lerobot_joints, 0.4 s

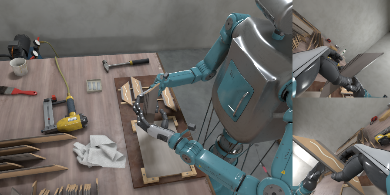R joints 11 11 -17 95 91 -35 14, 484 -12 1015, 1 100 0, 100 -1 0, 50, tips 16 13 124, 21 77 125, 4 78 125. L joints 36 43 -62 103 51 6 87, 481 31 1050, 2 -100 0, -100 -2 0, 67, tips 16 -6 124, 21 -88 125, 4 -89 125. Torso joints 380. Base. Camera 684 663 1784, -19 -69 -70, -98 19 8
{"right_j1.pos": 11.4, "right_j2.pos": 10.6, "right_j3.pos": -17.5, "right_j4.pos": 94.7, "right_j5.pos": 90.9, "right_j6.pos": -35.2, "right_j7.pos": 14.1, "right_grip.pos": 52, "right_thumb_x.pos": 16.0, "right_thumb_y.pos": 12.8, "right_thumb_z.pos": 124.4, "right_index_x.pos": 20.6, "right_index_y.pos": 77.3, "right_index_z.pos": 125.3, "right_middle_x.pos": 4.1, "right_middle_y.pos": 78.1, "right_middle_z.pos": 125.0, "left_j1.pos": 36.4, "left_j2.pos": 42.7, "left_j3.pos": -61.7, "left_j4.pos": 103.0, "left_j5.pos": 51.0, "left_j6.pos": 6.1, "left_j7.pos": 87.1, "left_grip.pos": 70, "left_thumb_x.pos": 15.5, "left_thumb_y.pos": -6.0, "left_thumb_z.pos": 123.9, "left_index_x.pos": 21.0, "left_index_y.pos": -88.3, "left_index_z.pos": 125.2, "left_middle_x.pos": 4.2, "left_middle_y.pos": -88.7, "left_middle_z.pos": 125.3, "t1.pos": 380.3, "forward.pos": 0.0, "left.pos": 0.0, "turn_left.pos": 0.0}

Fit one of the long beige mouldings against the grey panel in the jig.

{"right_j1.pos": 11.4, "right_j2.pos": 10.6, "right_j3.pos": -17.5, "right_j4.pos": 94.8, "right_j5.pos": 90.8, "right_j6.pos": -35.2, "right_j7.pos": 14.1, "right_grip.pos": 37, "right_thumb_x.pos": 16.0, "right_thumb_y.pos": 23.8, "right_thumb_z.pos": 123.4, "right_index_x.pos": 21.1, "right_index_y.pos": 69.9, "right_index_z.pos": 124.3, "right_middle_x.pos": 4.3, "right_middle_y.pos": 75.3, "right_middle_z.pos": 124.9, "left_j1.pos": 34.3, "left_j2.pos": 37.1, "left_j3.pos": -57.8, "left_j4.pos": 102.2, "left_j5.pos": 49.9, "left_j6.pos": 0.9, "left_j7.pos": 84.1, "left_grip.pos": 65, "left_thumb_x.pos": 14.6, "left_thumb_y.pos": -8.1, "left_thumb_z.pos": 124.0, "left_index_x.pos": 21.1, "left_index_y.pos": -86.3, "left_index_z.pos": 125.2, "left_middle_x.pos": 4.2, "left_middle_y.pos": -85.4, "left_middle_z.pos": 125.3, "t1.pos": 380.3, "forward.pos": -0.2, "left.pos": -0.1, "turn_left.pos": 0.0}
